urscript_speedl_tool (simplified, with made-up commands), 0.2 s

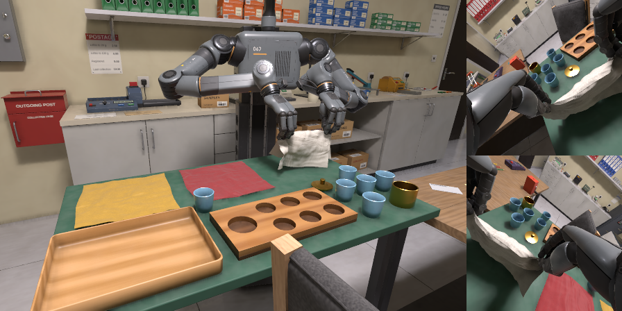R 176 239 887, 5 100 3, 47 0 -88, 0, tips 17 42 122, 24 56 124, 6 55 123, -13 53 121. L 340 240 960, -4 100 -2, -36 1 93, 0, tips 16 -39 124, 24 -52 126, 6 -52 125, -13 -48 121. Base. Camera 381, 0 34 94, 100 -1 0

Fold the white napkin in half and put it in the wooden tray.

right: speedl(in_tool([0.002, 0.036, -0.104, 0.00, 0.00, 0.00]), a=5)
right: rq_move(254)
right: set_thumb([0.000, 0.000, 0.000])
right: set_index([0.000, 0.000, 0.000])
right: set_middle([0.000, 0.000, 0.000])
right: set_ring([0.000, 0.000, 0.000])
left: speedl(in_tool([0.002, -0.035, -0.102, 0.00, 0.00, 0.00]), a=5)
left: rq_move(255)
left: set_thumb([0.000, 0.000, 0.000])
left: set_index([0.000, 0.000, 0.000])
left: set_middle([0.000, 0.000, 0.000])
left: set_ring([0.000, 0.000, 0.000])
set_base([0.000, 0.000, 0.00])
